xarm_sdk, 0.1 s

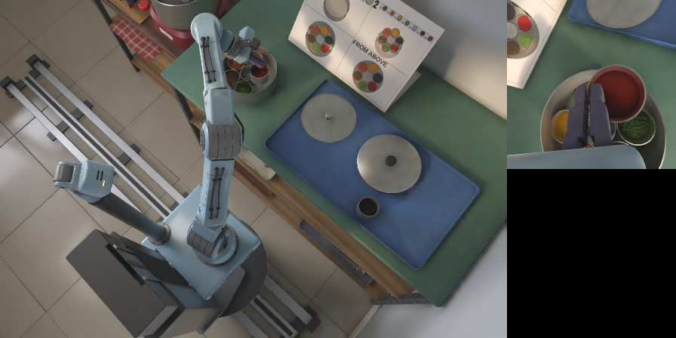R 539 200 126, 41 -63 -66, -85 -53 -2, 4. Base. Camera 54 -316 1166, 20 27 -94, 69 -73 -6
arm.set_servo_cartesian([538.5, 199.8, 125.7, -178.2, -48.7, -59.4])
arm.set_gripper_position(47)
base.move(0.0, 0.0, 0.0)

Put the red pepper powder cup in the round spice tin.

arm.set_servo_cartesian([541.1, 197.9, 115.7, -178.3, -48.7, -59.3])
arm.set_gripper_position(0)
base.move(0.0, 0.2, 0.0)
